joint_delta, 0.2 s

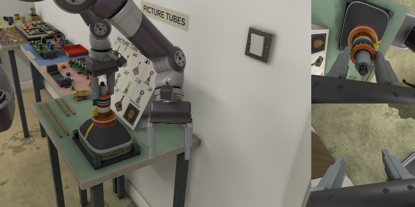R joints 17 21 65 50 139 -61 129, 404 -428 247, -31 -50 -81, -86 51 1, 74. L joints -27 42 11 95 0 32 123, 438 -5 224, -1 0 -100, -99 -11 1, 49. Torso joints 813. Base. Camera 33 -895 690, 51 73 -46, 83 -56 3

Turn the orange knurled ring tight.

R500501499500500499500500 L500499505496495501229495 B500500500
